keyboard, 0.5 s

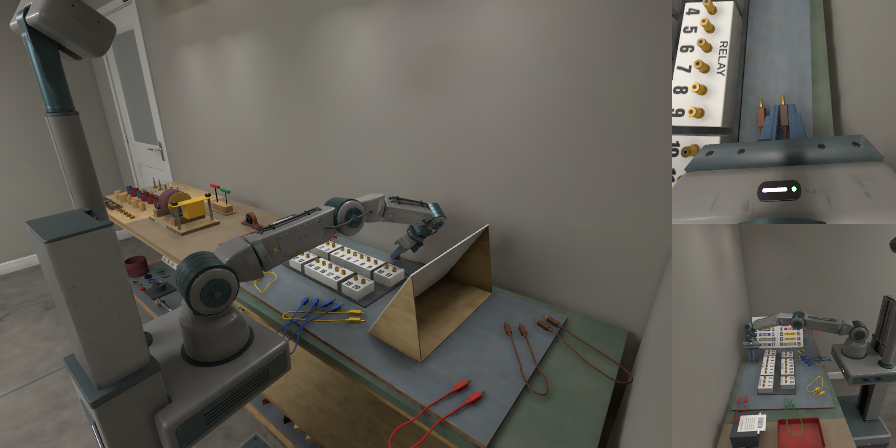R 195 585 1175, -46 80 39, 65 0 76, 12. Base. Camera 629, -1 36 93, 100 4 0

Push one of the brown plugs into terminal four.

> d2 r103 s14 k5 q7 l15 x12
